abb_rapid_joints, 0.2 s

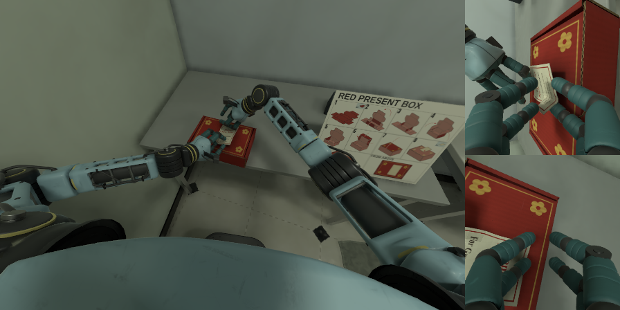R joints 54 -1 -47 57 61 -64 25, 595 106 892, 21 64 -74, 95 6 31, 16, tips 19 -16 131, 19 16 131, -19 16 131, -19 -23 130. L joints 32 64 -68 130 -5 -36 77, 471 111 898, 77 -46 -45, -47 7 -88, 15, tips 18 18 131, 19 -13 130, -19 -12 130, -19 17 132. Torso joints 687. Base. Head 8 58. Camera 116 10 1373, 53 7 -85, 14 -99 0
T_ROB_R: MoveAbsJ [54.5,-0.8,-47.1,56.6,60.9,-63.6,24.9], vmax, fine, tool0;
T_ROB_R: g_MoveTo 15.6;
T_ROB_R: Set_thumb [18.7,-15.9,131.1];
T_ROB_R: Set_index [18.6,15.9,130.9];
T_ROB_R: Set_middle [-18.6,15.8,131.1];
T_ROB_R: Set_ring [-18.6,-23.1,130.0];
T_ROB_L: MoveAbsJ [31.9,64.2,-68.2,130.4,-4.5,-36.3,77.0], vmax, fine, tool0;
T_ROB_L: g_MoveTo 15.0;
T_ROB_L: Set_thumb [18.1,18.0,130.7];
T_ROB_L: Set_index [18.6,-13.2,129.9];
T_ROB_L: Set_middle [-18.6,-12.2,129.7];
T_ROB_L: Set_ring [-18.6,16.9,131.5];
Set_torso [687.2];
Set_base [0.0,0.0,0.0];
Set_head [8.1,57.9];

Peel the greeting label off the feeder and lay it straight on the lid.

T_ROB_R: MoveAbsJ [53.5,-1.3,-47.3,54.5,60.8,-61.7,23.0], vmax, fine, tool0;
T_ROB_R: g_MoveTo 16.1;
T_ROB_R: Set_thumb [18.7,-16.1,131.2];
T_ROB_R: Set_index [18.6,16.3,131.2];
T_ROB_R: Set_middle [-18.6,15.6,131.3];
T_ROB_R: Set_ring [-18.6,-51.1,134.0];
T_ROB_L: MoveAbsJ [30.8,66.2,-67.9,132.7,-5.1,-36.6,78.0], vmax, fine, tool0;
T_ROB_L: g_MoveTo 16.1;
T_ROB_L: Set_thumb [18.2,17.2,130.5];
T_ROB_L: Set_index [18.6,-16.2,130.9];
T_ROB_L: Set_middle [-18.6,-16.2,130.7];
T_ROB_L: Set_ring [-18.6,15.9,130.5];
Set_torso [685.8];
Set_base [-0.1,0.0,0.0];
